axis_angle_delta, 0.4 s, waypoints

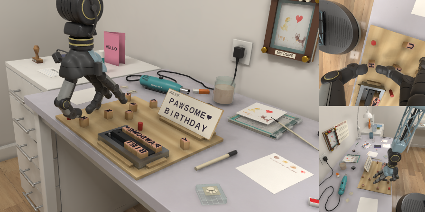R 491 -24 45, 0 0 -100, 98 18 0, 18, tips 0 -22 158, 30 125 157, 0 19 161, -30 124 157. Base. Camera 75 -712 399, 66 65 -38, 72 -70 5

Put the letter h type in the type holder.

position: 0.0 0.0 -1.0; rotation: -0.38 -0.90 -0.20 0.1; gripper: 1.8; thumb: 0.0 0.1 0.0; index: 0.0 -0.1 0.0; middle: 0.0 0.1 0.0; ring: 0.0 0.0 0.0
base: 0.0 0.0 0.0
